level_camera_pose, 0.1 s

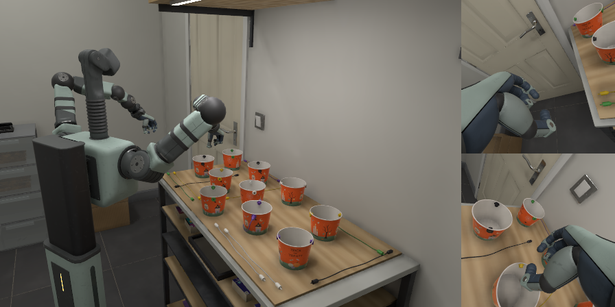R -71 464 1464, -15 99 9, 53 0 85, 14, tips 14 21 90, 14 58 92, 5 36 62, -8 33 55. L -393 460 1664, 15 98 -9, -53 0 -85, 14, tips 14 -21 91, 14 -58 92, 5 -37 62, -9 -34 55. Base. Camera 677, 1 32 95, 100 -2 0
R482616616485599509553500585014t500500500i500500500m500500500r500500500 L402615666515598491447500415014t500500500i500500500m500500500r500500500 B500500500

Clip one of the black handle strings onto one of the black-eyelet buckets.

R481617616485599508550500587014m500500499r500500499 L402615666515598491447500415013i500500499
